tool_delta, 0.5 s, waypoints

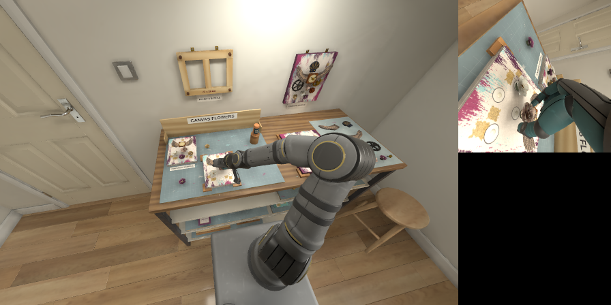R -38 612 447, 9 90 43, -97 -1 22, 22, tips 13 15 105, 13 63 106, 5 36 61. Base. Camera 1493, 0 75 66, 100 0 0

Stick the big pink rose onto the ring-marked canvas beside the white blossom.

R506499512500500500498t500501500i500499500m500500500 B500500500
